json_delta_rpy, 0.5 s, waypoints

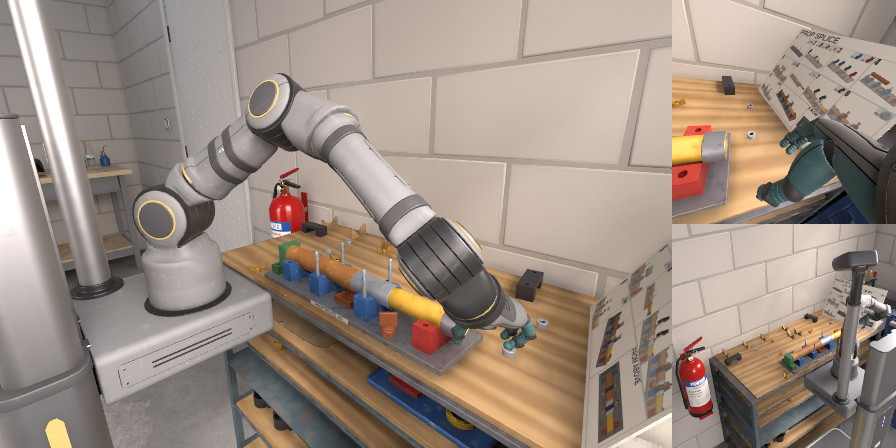R 296 -442 117, 29 39 -87, 77 -64 -4, 54, tips 13 6 105, 18 73 105, 3 72 105. Base. Camera -129 -632 411, 63 72 -28, 74 -67 -4

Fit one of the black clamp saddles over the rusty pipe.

{"arm": {"position": {"x": -34.2, "y": -64.6, "z": -14.8}, "rotation": {"roll": 22.6, "pitch": -0.7, "yaw": -27.8}, "grip": 0.67, "thumb": {"thumb_x": -0.2, "thumb_y": -0.6, "thumb_z": 0.0}, "index": {"index_x": -0.1, "index_y": 0.8, "index_z": 0.0}, "middle": {"middle_x": 0.0, "middle_y": -0.2, "middle_z": 0.0}}, "base": {"forward": 0.2, "left": 0.6, "turn_left": 0.0}}
